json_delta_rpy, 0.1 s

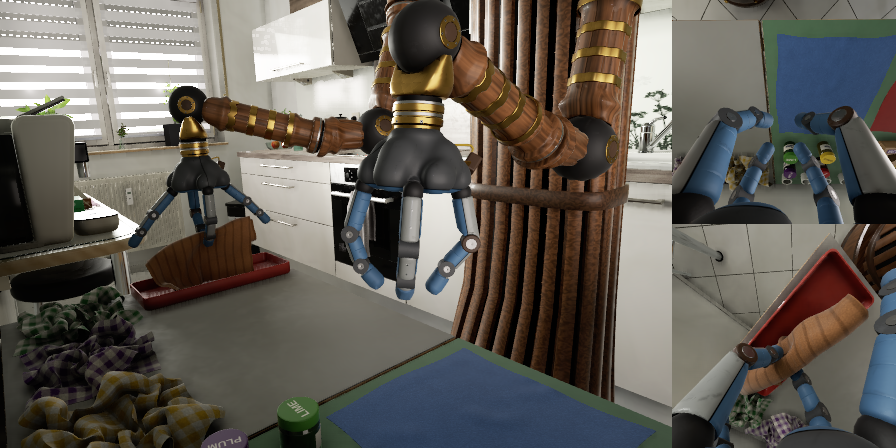R 659 -337 867, -1 0 -100, 7 100 0, 12, tips 0 -15 180, 146 0 157, 0 16 179, -146 0 157. L 625 246 908, 14 0 -99, -70 71 -10, 50, tips 0 35 179, 34 0 179, 0 -35 179, -35 0 179. Base. Camera 1007 630 1100, -58 -79 -22, -80 60 -5

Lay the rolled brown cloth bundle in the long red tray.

{"right": {"grip": 0.01, "thumb": {"thumb_x": 0.0, "thumb_y": 2.9, "thumb_z": 0.1}, "middle": {"middle_x": 0.0, "middle_y": -1.8, "middle_z": 0.3}}}
